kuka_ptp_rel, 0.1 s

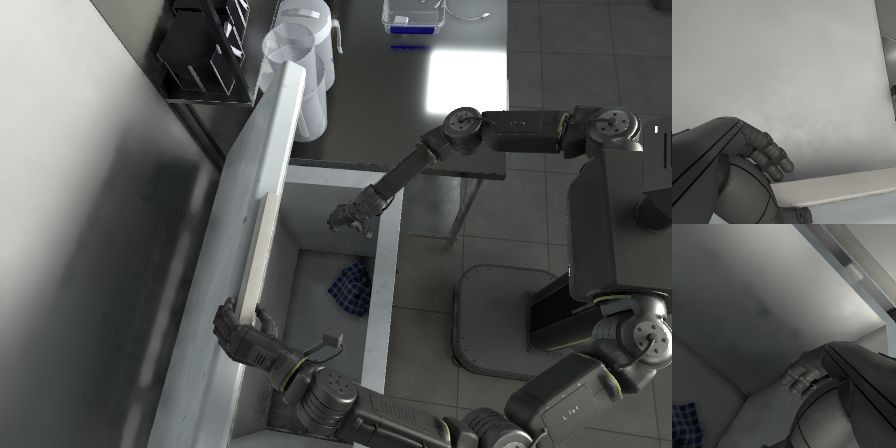R joints 68 18 -88 61 -131 56 -125, 649 -86 858, -12 0 -99, 99 0 -12, 58, tips 12 4 104, 18 75 105, 3 75 105, -10 76 102, -24 77 91. L joints 94 45 -64 60 111 -31 6, 733 259 1368, 52 -70 -49, -76 -12 -64, 32, tips 13 -17 104, 18 -61 105, 3 -62 106, -10 -62 102, -23 -64 92. Torso joints 774. Camera 494 359 2041, 15 -36 -92, -98 -14 -10

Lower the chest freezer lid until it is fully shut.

R: PTP_REL {A1 1.66, A2 2.04, A3 0.35, A4 3.21, A5 -0.68, A6 1.14, A7 1.04}
R: GRIP(59.5)
R: SET_little({little_x 0.4, little_y 0.9, little_z -0.4})
L: GRIP(30.9)
